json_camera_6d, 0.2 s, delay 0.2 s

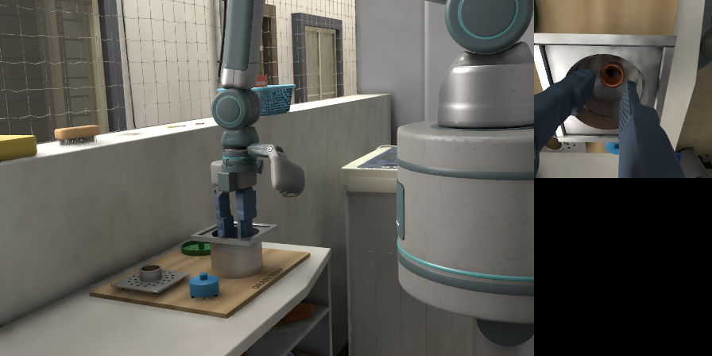R -45 116 1148, 4 98 17, 74 8 -67, 35. Camera 1232, -4 -98 -17
{"arm": {"position": [-0.045, 0.116, 1.148], "rotation": [0.670, -0.153, 0.726, 0.741, 0.083, -0.667], "gripper": 0.035}}

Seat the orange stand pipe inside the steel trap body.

{"arm": {"position": [-0.042, 0.145, 1.154], "rotation": [0.671, -0.152, 0.725, 0.740, 0.084, -0.667], "gripper": 0.035}}
